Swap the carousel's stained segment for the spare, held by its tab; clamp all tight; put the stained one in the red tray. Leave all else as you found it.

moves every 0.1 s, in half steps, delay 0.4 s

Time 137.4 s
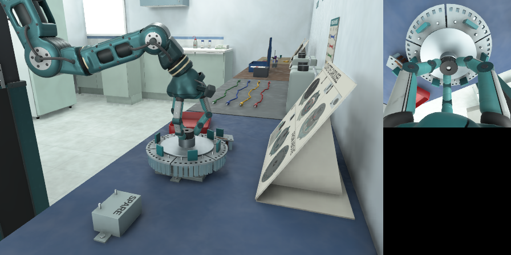C519 R497560425500600501400500491035t500476652i525515652m480512651e415513429

R497464502499496494500t500498501i499500500m499501501
R501460506497494483500t500502499i497498499m503498499
R503472512496490472500t500497501i499499500m498501500
R508482518496488465500
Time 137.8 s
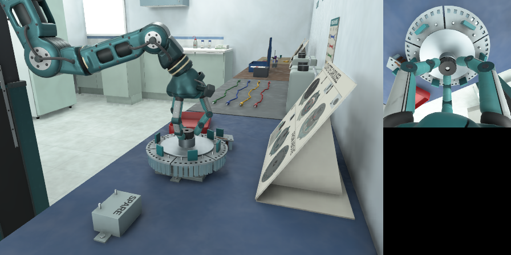C519 R497558424501600500400501491037t500475652i526515652m478512652e414513429

R511488524495486464500m497502501
R515490526495486464500
R516494528496484465500
R521496532497480467500
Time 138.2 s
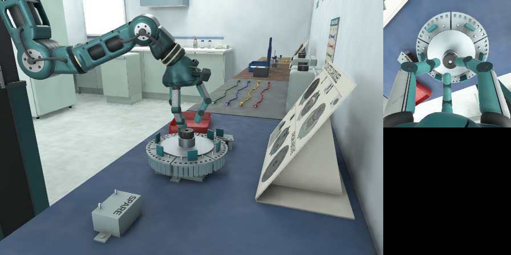C519 R498552426518598498403518485036t500474652i524514652m478513652e407515430

R522500534495476468500
R524502537494472473500
R527502540492470479500
R532502544489468485500
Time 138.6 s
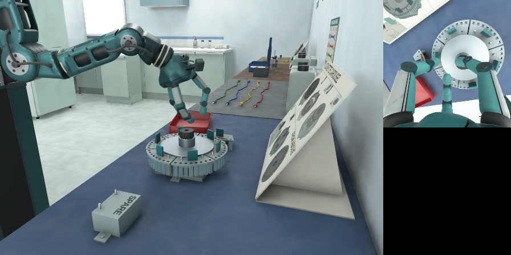C519 R503550432542591499413540472038t500473652i524514652m477514652e398516431

R533504546484466493500
R533506546479466500500
R532508544478470506500
R529508543474474510500
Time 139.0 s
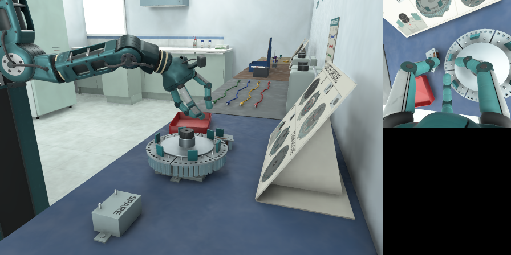C519 R509550441555583504427550453038t500473652i524514652m477514652e398516431

R527510540469480511500
R526512538467484510500
R524516537467488510500
R522518534466490508500
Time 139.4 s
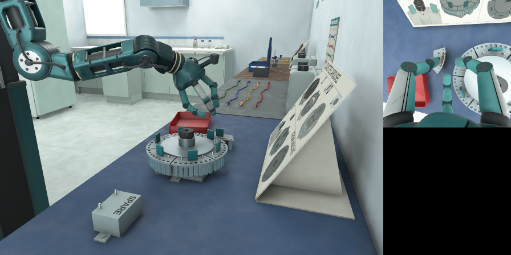C519 R515552450552585501439538431038t500473652i524514652m477514652e409515432

R519522528465492507500
R511528519468494505500
R504530511479498503500
R500520504489500502500
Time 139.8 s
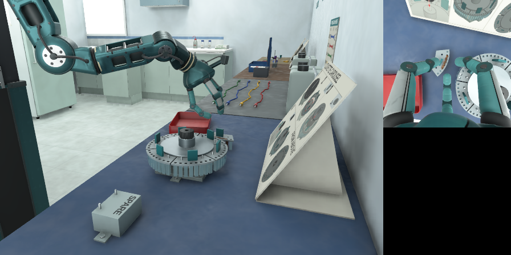C519 R520555457547587485444516419038t500473652i524514652m477514652e419511437

hold
hold
hold
hold
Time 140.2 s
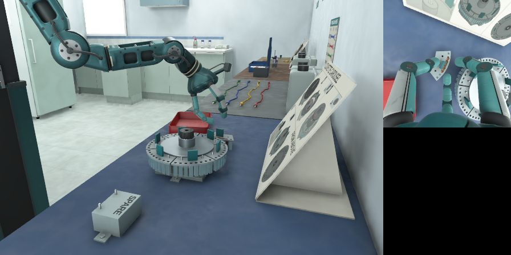C519 R522561460545585471446500416038t500473652i524514652m477514652e423509441

R502502499
hold
hold
R500500500
hold
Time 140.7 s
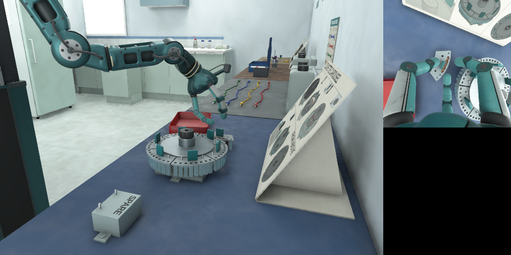C519 R522561459545585471446500416038t500473652i524514652m477514652e423509441

hold
R499508498t500505500i496498500m504497500
R498518497
R498526497t500505500
R496528498t500504500i496498500m504498500
R499532498i496498500m503498500
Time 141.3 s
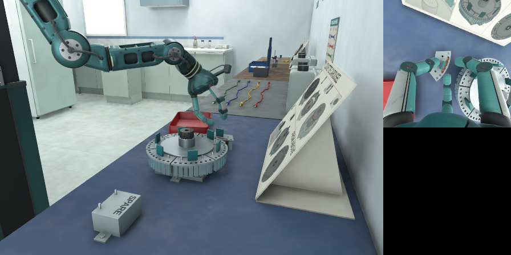C519 R522561459545585471446500416037t500474652i523513652m477513653e423509441

R500536500t500503499i497498499m504498499
R501526502t500511495i487493494m514492493
R500514500t500504500i497498500m504498500
R500504500m502499501
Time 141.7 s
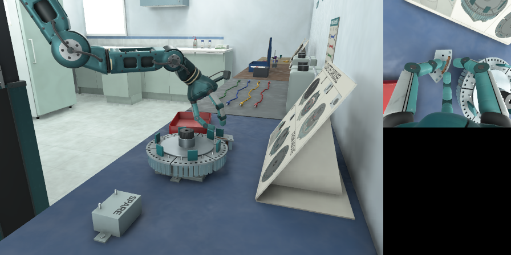C519 R521567459545585471446500416025t500480652i519511652m482510653e423509441

Rt500499501i501501501m499501501
Rt500512494i485492492m515491491
Rt500522487i474485481m526485480
Rt500523486i473484479m527484479
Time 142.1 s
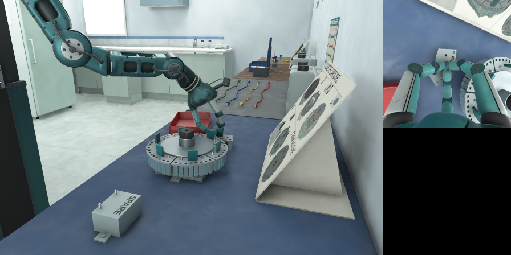C519 R522571459545585471446500416013t500485652i513508651m488507651e424509441

Rt500524485i479488484m522487482
Ri478488483m523487482
Rt500523486
R498496501500498500500
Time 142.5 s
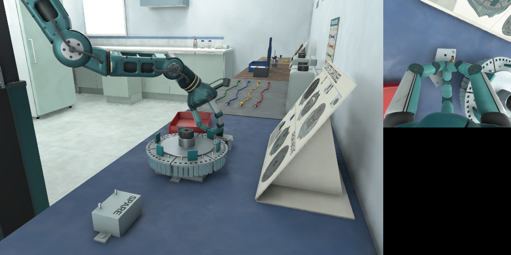C519 R522571459545585471446500416002t500486651i506504648m494503648e424509441

R497476506501494502500
R494454513501488502500
R483442535502478503500
R470444556502468508500
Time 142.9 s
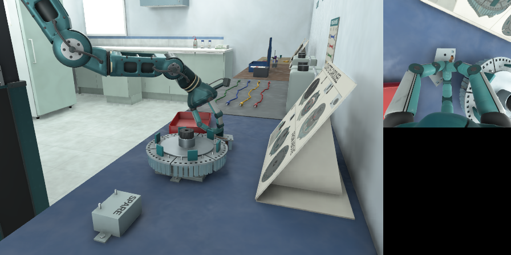C519 R521571459545585471446500416001t500486651i506503648m495503648e424509441

R467454567502462508500
R469464566503460505500
R471474563502460503500
R473478557504460502500
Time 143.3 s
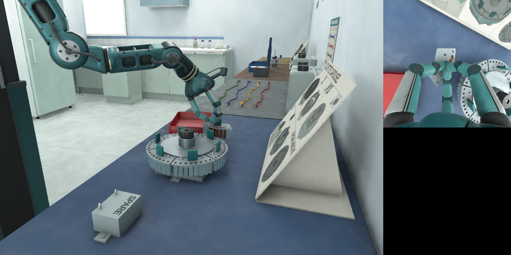C519 R518561466546586479459500409001t500486651i506503648m495503648e421510441

R474482554504460502500
R472484555503460501500
R470486561503460498500
R469490566502460496500
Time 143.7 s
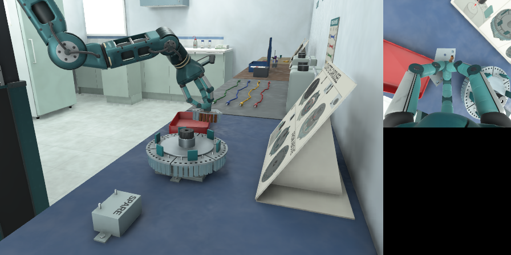C519 R512554479548588494487501401001t500486651i506503648m495503648e420510442

R464498574503460494500
R463506577503462494500
R471522558501472495500
R485530534501482497500
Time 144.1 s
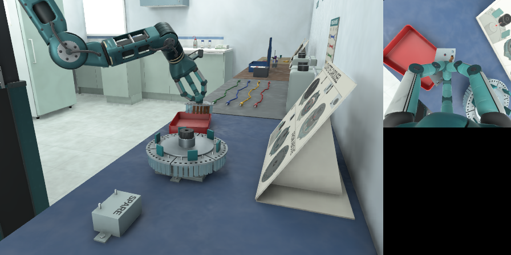C519 R506552492548587510516502401001t500486651i506503648m495503648e420510444

R494526513502492499500
hold
hold
hold
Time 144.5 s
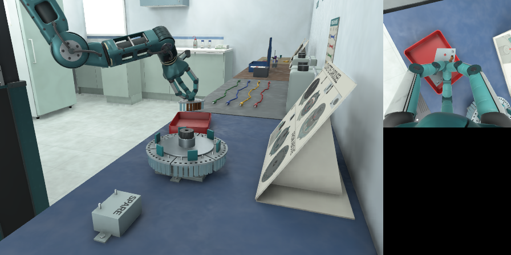C519 R500555505549585521536502407001t500486651i506503648m495503648e420510446

hold
hold
R500516500
R500536500
R500548500
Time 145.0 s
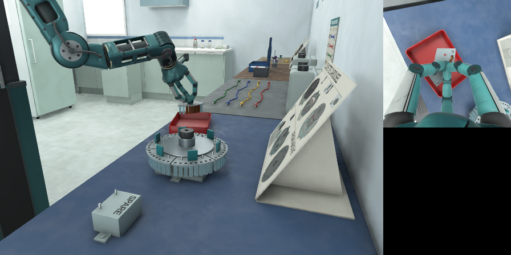C519 R500557505549585522537503407001t500486651i506503648m495503648e420510446

R500550500
R500544500
R500534500t500518490i483490488m517490487
R500518500t500506497i494497496m506496496
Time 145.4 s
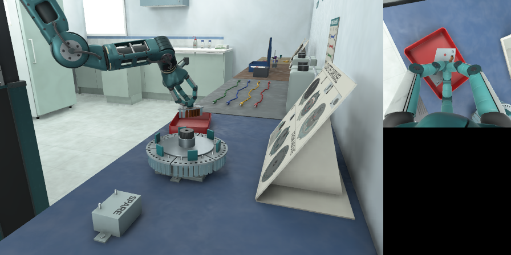C519 R500563505548585522537503407001t500486651i506503648m495503648e420510446

R498510501t500499500i501500500m499500500
Rt500499500
Rt500499500i501501500m499501500
Rt500499500i502501500m498501500
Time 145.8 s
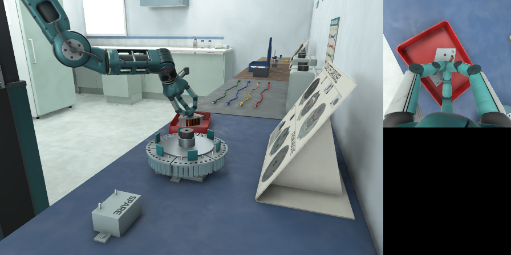C519 R500570506549585522537503407002t500486651i506504648m494503648e421509447

Rt500498499
hold
hold
R499480498t500497501i505503502m494504502
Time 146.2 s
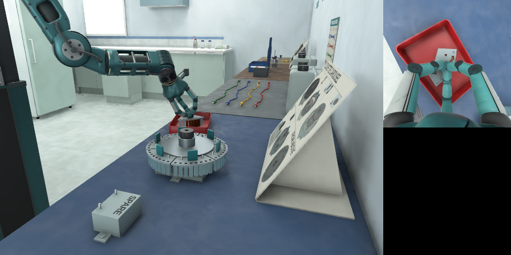C519 R500570506549585522537503407008t500482651i509505648m492505649e421509447

R498458497t500497502i508504503m491505503
R488440491502498499500t500491501i513508503m486508503
R477432483504498500500t500486501i516509502m484509502
R460426470507498500500t500484500i517510501m483510501
R448426461510498501500
R439430459511496503500t500494500
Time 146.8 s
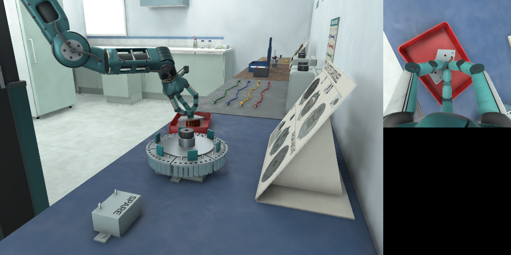C519 R500565505549585522537503407019t500479652i514508650m486508651e419510446

R442438459508498502500
R452452468505498501500
R466468478
R482482489
